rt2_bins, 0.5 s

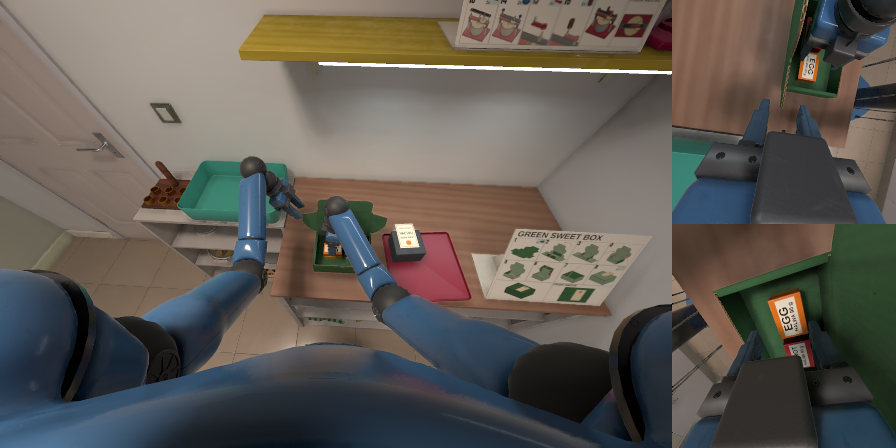R 516 36 960, -4 4 -100, 99 -9 -4, 68. L 590 168 1073, -1 -49 -87, -100 0 1, 40. Base. Camera 100 5 1735, 55 3 -83, 5 -100 0

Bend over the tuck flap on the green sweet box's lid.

0 111 111 136 148 163 68 71 128 128 128 128 128 128 146 128 128 128
